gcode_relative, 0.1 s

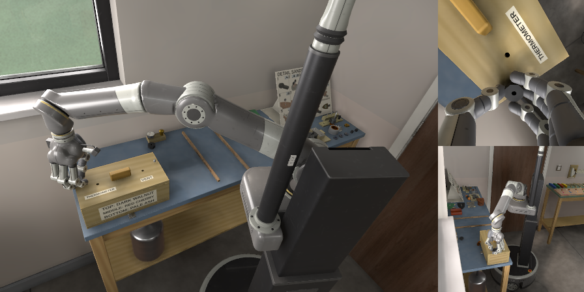R 206 734 134, 0 0 -100, -95 32 0, 27, tips 0 -21 174, 30 7 173, 0 29 179, -30 7 172. Base. Camera -501 416 866, 76 -17 -63, -13 -99 11

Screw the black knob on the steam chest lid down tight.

G91 G1 X0.0 Y0.0 Z0.0 A0.0 B0.1 C-11.0 S11.6
M100 (thumb) 0.0 -1.1 0.6
M100 (middle) 0.0 1.5 1.0
